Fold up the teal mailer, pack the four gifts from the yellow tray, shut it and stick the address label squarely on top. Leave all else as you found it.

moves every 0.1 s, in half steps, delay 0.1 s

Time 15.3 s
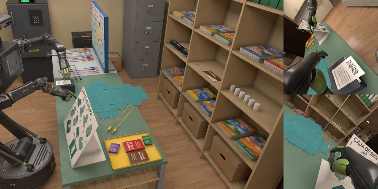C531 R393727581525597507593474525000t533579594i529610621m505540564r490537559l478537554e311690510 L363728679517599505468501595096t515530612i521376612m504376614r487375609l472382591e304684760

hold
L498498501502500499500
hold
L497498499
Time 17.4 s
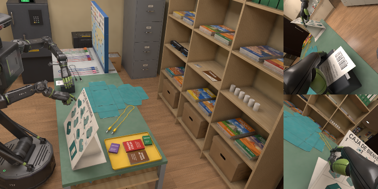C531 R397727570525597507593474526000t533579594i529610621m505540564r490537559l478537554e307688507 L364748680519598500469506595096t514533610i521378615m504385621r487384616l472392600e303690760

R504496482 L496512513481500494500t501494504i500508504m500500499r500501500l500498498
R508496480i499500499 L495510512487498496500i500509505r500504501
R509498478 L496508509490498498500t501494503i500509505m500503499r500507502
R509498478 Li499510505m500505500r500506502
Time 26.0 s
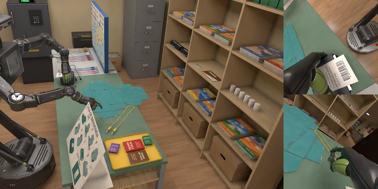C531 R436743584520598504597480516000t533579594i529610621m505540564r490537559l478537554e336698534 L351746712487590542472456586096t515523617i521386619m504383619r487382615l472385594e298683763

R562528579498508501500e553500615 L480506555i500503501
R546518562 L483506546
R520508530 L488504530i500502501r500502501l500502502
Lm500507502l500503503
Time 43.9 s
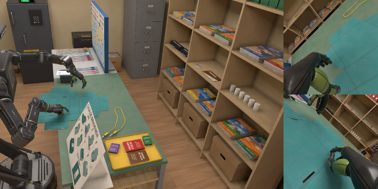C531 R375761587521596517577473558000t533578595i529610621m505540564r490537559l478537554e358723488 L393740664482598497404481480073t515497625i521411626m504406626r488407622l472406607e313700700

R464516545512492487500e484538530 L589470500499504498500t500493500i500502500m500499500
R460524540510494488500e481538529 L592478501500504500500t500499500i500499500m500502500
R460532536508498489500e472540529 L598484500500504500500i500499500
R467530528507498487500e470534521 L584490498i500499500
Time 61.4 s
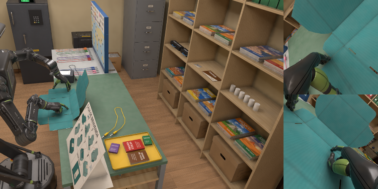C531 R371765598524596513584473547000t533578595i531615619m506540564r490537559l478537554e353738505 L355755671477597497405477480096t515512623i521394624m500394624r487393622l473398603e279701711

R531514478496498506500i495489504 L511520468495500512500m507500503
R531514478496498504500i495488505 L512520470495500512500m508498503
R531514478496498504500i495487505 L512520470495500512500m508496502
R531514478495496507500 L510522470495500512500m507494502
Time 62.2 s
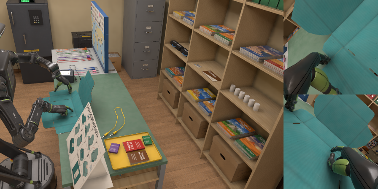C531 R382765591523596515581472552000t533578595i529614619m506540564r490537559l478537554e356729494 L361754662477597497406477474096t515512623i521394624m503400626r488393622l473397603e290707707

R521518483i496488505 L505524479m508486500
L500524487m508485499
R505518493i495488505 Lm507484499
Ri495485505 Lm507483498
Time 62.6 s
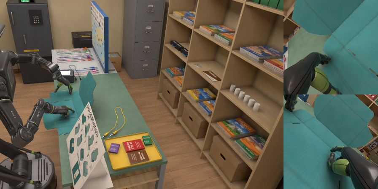C531 R384765589523596516580472553000t533578595i530613620m506540564r490537559l478537554e357726491 L362754660478597497407478472096t515512623i521394624m504400626r488393622l472397603e293708706

Lm507482498
Ri495484505 L499524489m507481497
Ri495484505 Lm507479497
Ri495484505 Lm507479497
Ri495483505 Lm507478496
hold
Ri495482505 Lm506478496
Lm505479496
Lm504479496
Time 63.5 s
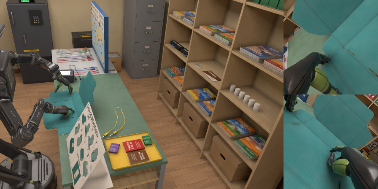C531 R385765589523596516580472553000t533578595i529611621m506540564r490537559l478537554e357726491 L362754660478597497406478472096t515512623i521394624m506396626r488393622l472397603e293708706

Ri495482505 Lm504479495
Lm503479495
Ri495481505
Lm502479495
Li502500500
Lm502479495
Ri495481505
Lm502479495
Li502500500
Ri495481505 Lm502479495
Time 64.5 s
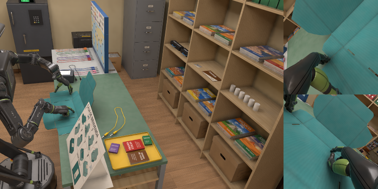C531 R385765589523596516580472553000t533578595i528610621m506540564r490537559l478537554e357726491 L362754659478597496406478473096t515512623i521394624m505394625r488393622l472397603e293708706

Lm501479495
hold
Li502501500
Ri496481505 Lm501479496
Li502502500
Li502504502
Li502506503
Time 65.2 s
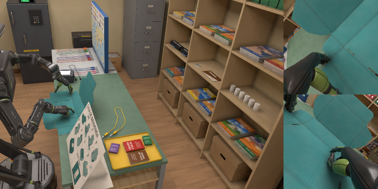C531 R385765589523596517580472553000t533578595i528610621m506540564r490537559l478537554e357726491 L362754659478597496406478473096t515512623i521395624m504394625r488393622l472397603e293708706

Li501503501
Lm502480496
Ri497481505 Li500500499
hold
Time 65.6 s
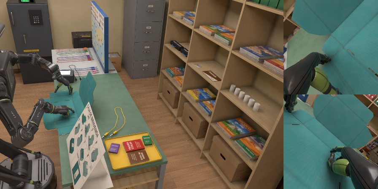C531 R385765589523596517580472553000t533578595i528610621m506540564r490537559l478537554e357726491 L362754659478597496406478473096t515512623i522397625m504394625r488393622l472397603e293708706

Li499503501
Li499505502
Ri496482505 Li499507502
Li499505501
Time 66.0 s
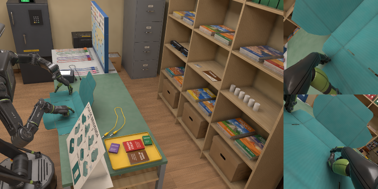C531 R385765589523596517580472553000t533578595i529610622m506540564r490537559l478537554e357726491 L362754659478597496406478473096t515512623i521399625m503394625r488393622l472397603e293708706

hold
Li499505501
Li500507502m503480495
Li500507502
Ri496483504
Li500505501m503482496
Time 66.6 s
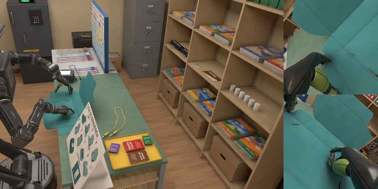C531 R385764589523596517580471553000t533578595i529610622m506540564r490537559l478537554e357726491 L362754659478598496406478473096t515512623i521401626m504391624r488393622l472397603e293708706

Lm502485497
Lm502486498
Li500504501
Lm501488499
Li500504501
R503520492 L498520501m501489499
R508498485491502509500 L507498514494508514500m501490499
R513476473490502512500 L518470531495512512500i500503500m501491499
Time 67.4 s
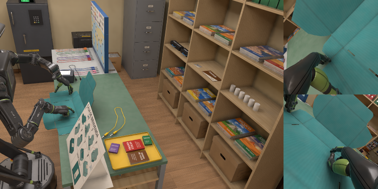C531 R385764589523596517580472553000t533578595i529609622m506540564r490537559l478537554e357726491 L362754659478598496406478474096t515512623i521402626m505389625r488393622l472397603e293708706

R521470465491502513500 L523462538495518507500i500496499
R522476460490502512500i498490501 L520468530496522502500i501491498m499509501
R528478453490502512500i501502500 L513478527497526499500i501491498m498512501
R532480448491502513500i503510498 L513482527498528496500i500494498m499511501
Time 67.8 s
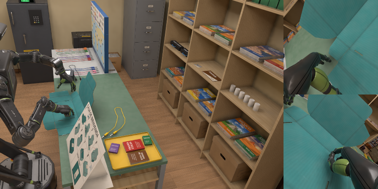C531 R389760582516598511582481553000t533578595i525592626m506540564r490537559l478537554e360720486 L367749665474596496405473486096t515512623i521400626m505382624r488393622l472397603e293704708

R538484445493502513500i503514497 L516486528498530496500
R540484442491502513500i502511497 L519488529496534497500m500502500
R541484439491502513500i501509497 L520486530496534496500
R543484438492502515500 L518486531497534495500
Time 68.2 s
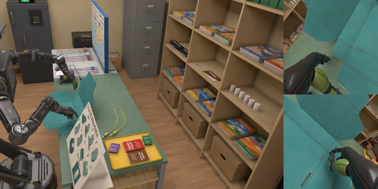C531 R397757570506600504584493553000t533578595i528604623m506540564r490537559l478537554e360709479 L370746672475597500404475509096t515512623i521394624m504393625r488393622l472397603e291701709

R541486439492502515500 L518488531497534495500
R539484443491500513500e500460482 L517488530497532495500
R523490462493500508500 L510492520498520496500e505490502
hold
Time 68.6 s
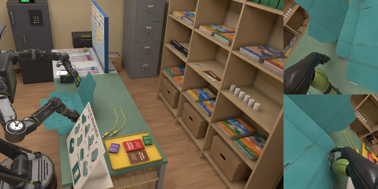C531 R405754557495600497585505553000t533578595i528610621m506540564r490537559l478537554e359700474 L375743679479598504408479533096t515512623i521394624m504394625r488393622l472397603e291700709

R499498498 L498498501500502500500
R498498501500500500500
hold
hold
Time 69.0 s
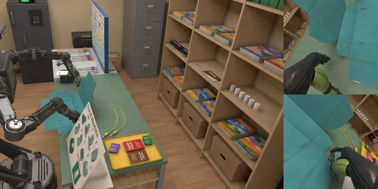C531 R407753556494600496585507552000t533578595i528610621m506540564r490537559l478537554e359699474 L375743680480598504409480537096t515512623i521394624m504394625r488393622l472397603e292699710

hold
hold
L496498502
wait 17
R500518500504500494500
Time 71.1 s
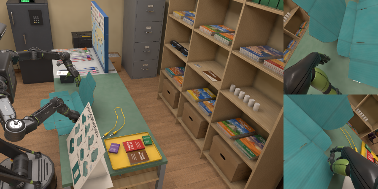C531 R407753556494600496585507552000t533578595i528610621m506540564r490537559l478537554e359699474 L375743680480598504409480537096t515512623i521394624m504394625r488393622l472397603e291699710

R500534500507498487500
R493532499506498490500
R485518496
R481508494502502499500
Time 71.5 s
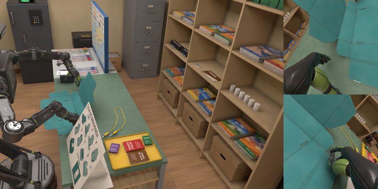C531 R407759556500600500585501553000t533578595i528610621m506540564r490537559l478537554e357700472 L375743680480598504409480537096t515512623i521394624m504394625r488393622l472397603e291699710

R478502491500504500500
R476498492500506500500
R474498493500508500500
R474498493500510500500
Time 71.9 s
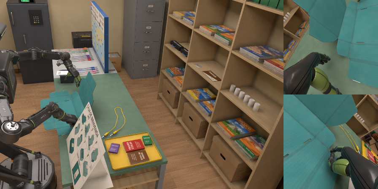C531 R403760555500600500586500552000t533578595i528610621m506540564r490537559l478537554e355700470 L375743680480598504409480537096t515512623i521394624m504394625r488393622l472397603e291699710

R476498492500508500500
R484498495500504500500i501499501
hold
hold
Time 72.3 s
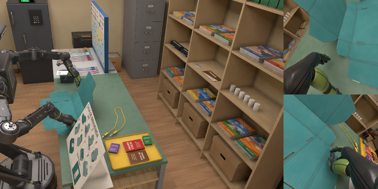C531 R398760553500600500589500546000t533578595i528611621m506540564r490537559l478537554e353699469 L375743680480598504409480537096t515512623i521394624m504394625r488393622l472397603e292699710

hold
Ri500500499
hold
Ri499500500
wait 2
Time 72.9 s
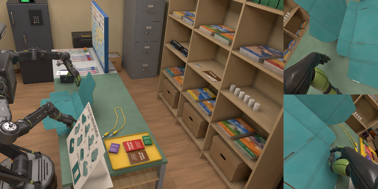C531 R398760553500600500589500546000t533578595i529611621m506540564r490537559l478537554e353699469 L375743680480598504409480537096t515512623i521394624m504394625r488393622l472397603e292699710

Ri500499500
hold
hold
hold
hold
Ri500499501
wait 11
Ri500500499
hold
hold
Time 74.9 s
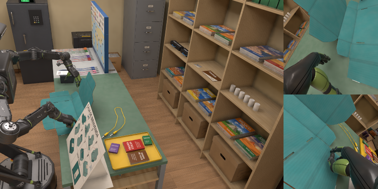C531 R398760553500600500589500546000t533578595i529610621m506540564r490537559l478537554e353699469 L375743680480598504409480537096t515512623i521394624m504394625r488393622l472397603e292699710

hold
R474484533496498506500i500500501 L527502500496512500500
R448470566494496510500 L554506500491522500500
R438464582493496513500 L565508501488526499500
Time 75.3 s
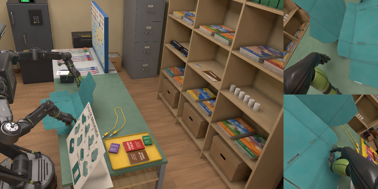C531 R394758558497600499588503547000t533578595i529610621m506540564r490537559l478537554e354700470 L379743680480598503412480543096t515512623i521394624m504394625r488393622l472397603e294699709

R440466581493496513500 L562508503488528499500
R439472584493496513500e562542592 L556506496490526498500
R439480584493498513500 L547504490493524499500
R439488584493498513500 L538502483496524500500
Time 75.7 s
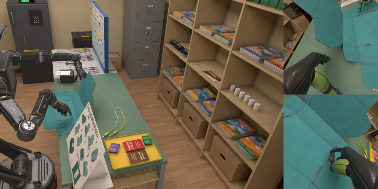C531 R381752575488599493586513549000t533578595i529610622m506540564r490537559l478537554e366711487 L392745679480598499422485560096t515512623i521394624m504394625r488393622l472397603e308702702

R441496583493500513500 L531502478496522502500
R444502584493500513500 L528502475498522501500
R445506583495500512500e519524614 L526500476498520501500
R451508576494502510500e520502599 L522500473498520501500
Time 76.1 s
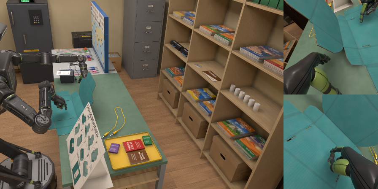C531 R369751593479597488584524548000t533578595i529610622m506540564r490537559l478537554e375719512 L400746675479598500434486573096t515512623i521394624m504394625r488393622l472397603e320702695

R458510563496502509500e522482581 L521500470500520500500
R468518547496500509500e517480556 L518500460500522500500
R478528531497500508500e504496534 L513498451500524500500
R490528516498500505500 L499496449501522497500
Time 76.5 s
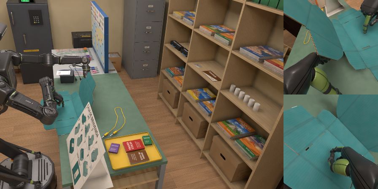C531 R361754605473595484583531546000t533578595i529610622m506540564r490537559l478537554e379718530 L404747669478598502444486582096t515512623i521394624m504394625r488393622l472397603e329700688

R493534504496500506500i503502499 L487500455503516496500
R493534499i506503499 L476502470504510494500
R493534499i507504498 L468502480504506491500
R495534498491496513500 L463500485505504488500
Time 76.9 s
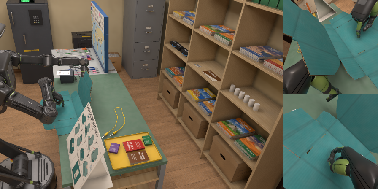C531 R361755608476596488585527546000t533578595i523606622m506540564r490537559l478537554e378718532 L401747659483598507455486588096t515512623i521394624m504394625r488393622l472397603e329702686

R492532497i508505498 L460500482505504488500
Ri509505498 L459500480504504489500
Ri510505499 L459498480504504489500e461506529
Ri510505499 L461492484e468498525
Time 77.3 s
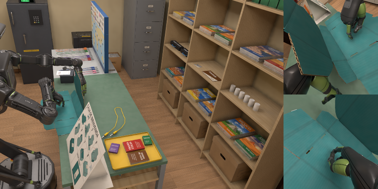C531 R361755608476596489585527546000t533578595i524605622m506540564r490537559l478537554e378718532 L394747655491599512457485589096t515512623i521394624m504394625r488393622l472397603e320705694

Ri509506499 L463484485501502497500
Ri512506498 L463484485
Ri510507498 L462484487i502501500
Ri511508497 L462488486
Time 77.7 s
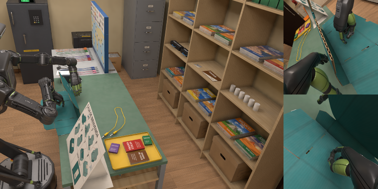C531 R361755608476596489585527546000t533578595i524605622m506540564r490537559l478537554e378718532 L385744651494599513457485589096t515512623i519394624m504394625r488393622l472397603e314705698

Ri512509497 L462492486i503500500
L462500486
Ri513510496 L462504486
Ri514512495 L473504491i505500500
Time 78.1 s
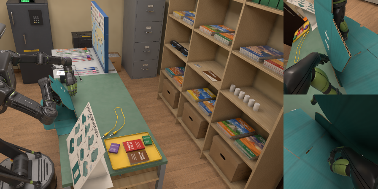C531 R361755607476596489585527546000t533578595i525606623m506540564r490537559l478537554e378718532 L377743648495599514456485589096t515512623i518395624m504394625r488393622l472397603e309705701

Ri515512494 Li505502501
Ri516513494 Li506503501
Li506505502
Ri516512493 L498502501i506506502
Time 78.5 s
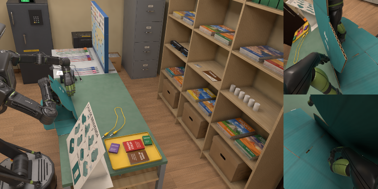C531 R360755607476596488585527545000t533578595i527608623m506540564r490537559l478537554e378718532 L375743647495599513456486589096t515512623i518395624m504394625r488393622l472397603e307705702

Ri514507495 Li506508503
Ri511504495 Li507509503
Ri510501498 Li507510503
Ri509501498 Li506510502
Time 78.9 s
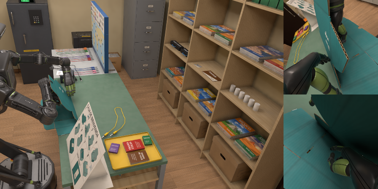C531 R360756608475596489585527546000t533578595i535618617m506540564r490537559l478537554e378718532 L375743647495599513456486589096t515512623i520398625m504394625r488393622l472397603e307705702

Ri506499499 Li505508502
Ri502498501 Li504508502
Ri500496502 Li504509502
Ri498494503 Li504507501
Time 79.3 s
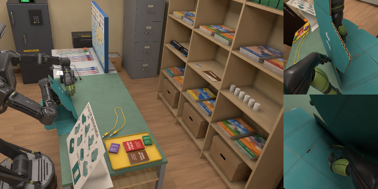C531 R360756608475596489584528546000t533578595i541622614m506540564r490537559l478537554e378718531 L375743647495599513456486589096t515512623i522402626m504394625r488393622l472397603e307705702

Ri497493504 Li503505501
Ri496491505 Li503505501
Ri495490506 Li502506501
Ri495489506 Li502505501
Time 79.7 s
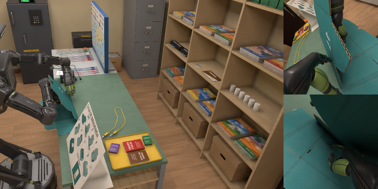C531 R360756608475596489584528547000t533578595i539622614m506540564r490537559l478537554e378718531 L375743647495599512456487589096t515512623i522403627m504394625r488393622l472397603e307705702

Ri494488506 Li502504501
Ri494487507 Li501502500
Ri493485507 Li501503500
Ri491483508 Li501503500
Ri491481508 Li501502501
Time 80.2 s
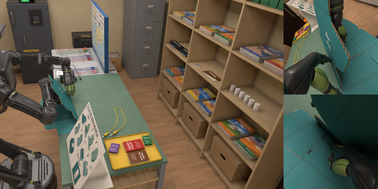C531 R360756609475596489583527548000t533578595i536621615m506540564r490537559l478537554e378718532 L375743647495599512457487589096t515512623i522403626m504394625r488393622l472397603e307705702

Ri492480508
Ri491479508 Li501503501
Ri491478508
Ri490476508 Li501502500
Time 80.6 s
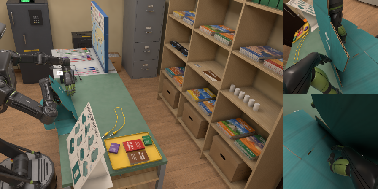C531 R360756610475596489583527548000t533578595i533619616m506540564r490537559l478537554e378718532 L375743647495599512457487589096t515512623i521403627m504394625r488393622l472397603e307705702

Ri490475508
Ri490474509
Ri489473509 Li501501500
Ri489472509
Ri490471508 L496504497i502502501
R495520480i490470508 L488508495
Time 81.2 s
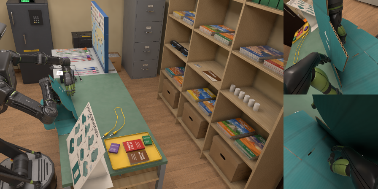C531 R360756610475596489583527549000t533578595i529615619m506540564r490537559l478537554e378718532 L374743647494599512457487589096t515512623i520402626m504394625r488393622l472397603e307705702

R495518480i492469507 L482512491i502503501
R493518481i493470506 L477518489i502504501
Ri495476504 L477520489
Ri496484502 L480518492
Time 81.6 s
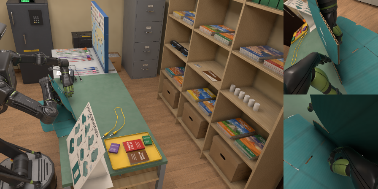C531 R361755609474596488583528548000t533578595i524595625m506540564r490537559l478537554e378717532 L371745646494599512457486589096t515512623i520402626m504394625r488393622l472397603e305706703

Ri497493501 L483516493i502502500
Ri498500501 Li502501500
Ri499505500
Ri502508500 Li504500500
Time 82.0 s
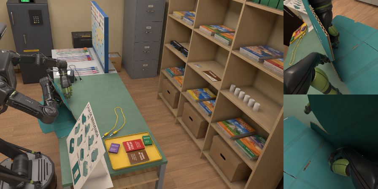C531 R360755609473595487583530547000t533578595i522585626m506540564r490537559l478537554e378718532 L369747645495599512457486589096t515512623i519403626m504394625r488393622l472397603e302707703

Ri500510499
Ri501513499
Ri502515498
Ri504517498 L496504497i504501501
Ri503520497
Ri504522496 Li505502501
Ri505524495
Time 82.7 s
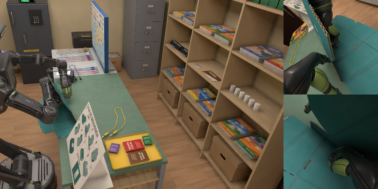C531 R360755608473595486583531547000t533578595i523588626m506540564r490537559l478537554e378717532 L369747645495599513456486589096t515512623i520403626m504394625r488393622l472397603e302707703

Ri506526494 Li505500500
Ri507528493
Ri508530492
Ri508531490 Li505500500
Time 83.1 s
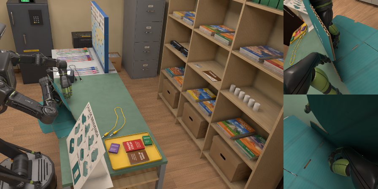C531 R359755608473595486583531547000t533578595i524590626m506540564r490537559l478537554e378717532 L369747645495599513456486589096t515512623i520404627m504394625r488393622l472397603e302707703

Ri509531489
Ri510533487
Ri510535486
Ri510535485
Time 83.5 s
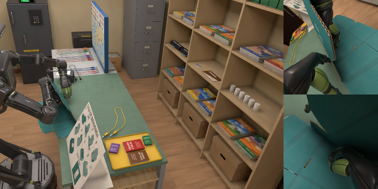C531 R359755607473595486583531547000t533578595i526593625m506540564r490537559l478537554e378717532 L369747645495599513456486589096t515512623i520404626m504394625r488393622l472397603e302708703

Ri509533485
Ri508529486
Ri505521487
Ri502508494
